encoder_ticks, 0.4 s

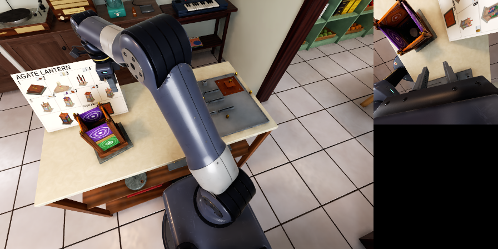R joints -25 43 55 2 81 -62, 565 242 291, 1 3 -100, 100 -6 0, 38. Torso joints 535. Base. Camera 8 131 757, 52 -18 -84, -33 -94 0
1765,2533,2671,2066,2975,1346,38,535,0,0,2048

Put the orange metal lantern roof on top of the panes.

1890,2498,2769,2075,2904,1382,38,535,0,0,2048
